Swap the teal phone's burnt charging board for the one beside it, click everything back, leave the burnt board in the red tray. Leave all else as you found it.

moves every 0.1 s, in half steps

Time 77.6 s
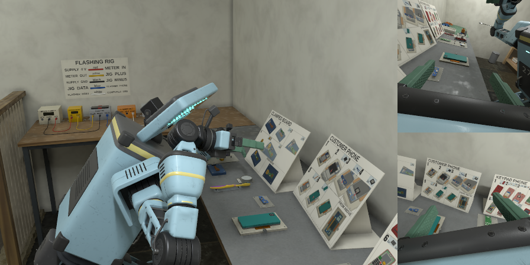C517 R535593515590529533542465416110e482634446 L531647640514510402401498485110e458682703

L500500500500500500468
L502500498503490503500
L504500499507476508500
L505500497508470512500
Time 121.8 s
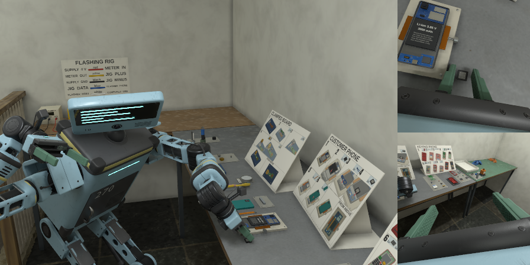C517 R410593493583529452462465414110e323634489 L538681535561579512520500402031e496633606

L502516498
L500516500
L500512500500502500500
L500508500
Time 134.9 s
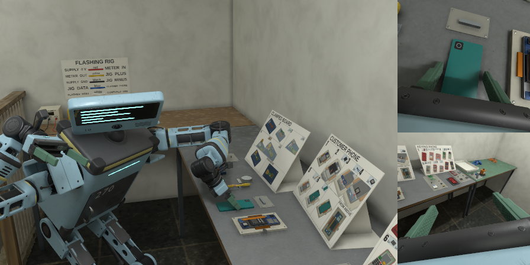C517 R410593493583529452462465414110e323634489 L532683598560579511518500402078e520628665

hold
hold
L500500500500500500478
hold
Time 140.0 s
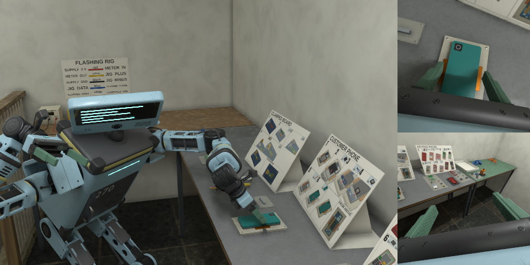C517 R410593493583529452462465414110e323634489 L550675561560579512520500402078e513627632

L480436496e494460501
L471428494
L465430493
L469446493
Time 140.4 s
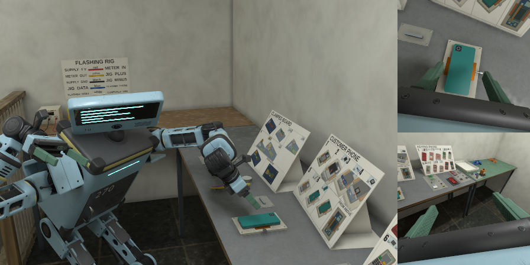C517 R410593493583529452462465414110e323634489 L544660560560579512519500402078e512619631

L477464495
L486482497
hold
hold
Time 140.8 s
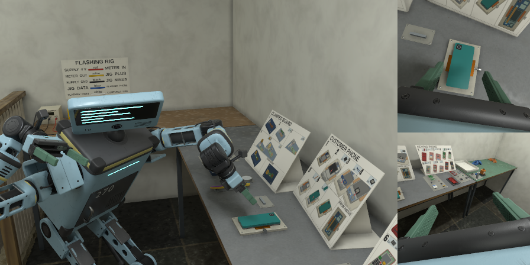C517 R410593493583529452462465414110e323634489 L541656559560579512519500402078e511616630

hold
hold
hold
hold
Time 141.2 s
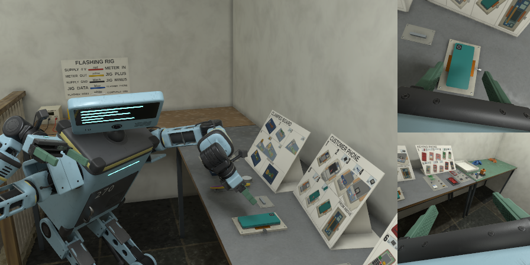C517 R410593493583529452462465414110e323634489 L541656559560579512520500402078e511616630

hold
hold
hold
hold
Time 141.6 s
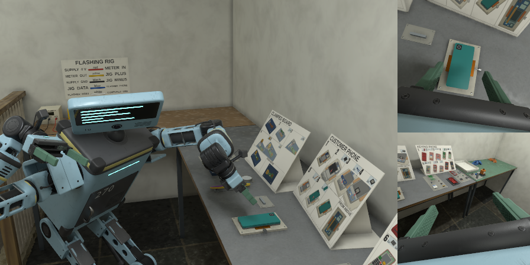C517 R410593493583529452462465414110e323634489 L541656559560579512520500402078e511616630

done
